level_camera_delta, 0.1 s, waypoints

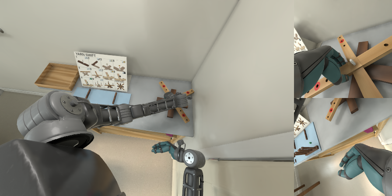R 41 707 49, -94 33 -12, 22 80 55, 10, tips 15 34 125, 21 59 125, 4 59 125, -12 60 122. L 173 805 400, 2 100 -4, 45 -5 -89, 27, tips 15 -25 124, 23 -68 125, 7 -68 125, -11 -43 56. Base. Head 61 62. Camera 879, 0 88 47, 100 0 0

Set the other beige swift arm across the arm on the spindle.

R500501500499500499500t500500499i500500500m500500500r500501500 L500506499504500498485t505460482i498521493m498520491r500500500 B500500500 E500500
